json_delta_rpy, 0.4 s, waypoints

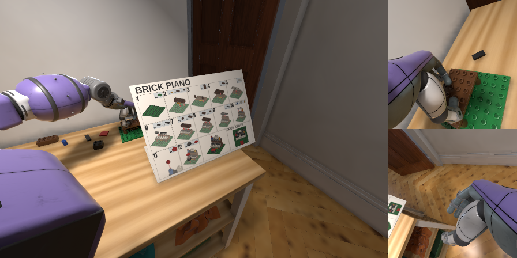R 508 -315 271, -14 81 -56, 86 -19 -48, 37, tips 15 21 124, 24 73 125, 6 72 125, -10 40 66. L 501 611 38, 0 0 -100, -93 -37 0, 16, tips 16 -25 107, 17 -67 108, 6 -45 63, -11 -43 56. Base. Head 35 35. Camera 201 50 400, 67 47 -57, 57 -82 0

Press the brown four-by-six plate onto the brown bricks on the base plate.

{"right": {"thumb": {"thumb_x": -0.1, "thumb_y": -0.5, "thumb_z": -0.1}, "index": {"index_x": 0.5, "index_y": -0.7, "index_z": 0.4}, "middle": {"middle_x": 0.5, "middle_y": 0.0, "middle_z": -0.1}, "ring": {"ring_x": 0.0, "ring_y": 0.0, "ring_z": 0.1}}, "left": {"position": {"x": 1.1, "y": 1.6, "z": -6.6}, "grip": 0.01, "thumb": {"thumb_x": 0.4, "thumb_y": -5.2, "thumb_z": -2.3}, "index": {"index_x": 1.0, "index_y": 6.6, "index_z": -2.4}, "middle": {"middle_x": 0.0, "middle_y": 0.5, "middle_z": 0.5}, "ring": {"ring_x": 0.5, "ring_y": 0.4, "ring_z": 0.3}}, "head": {"pan": -0.1, "tilt": 0.0}}
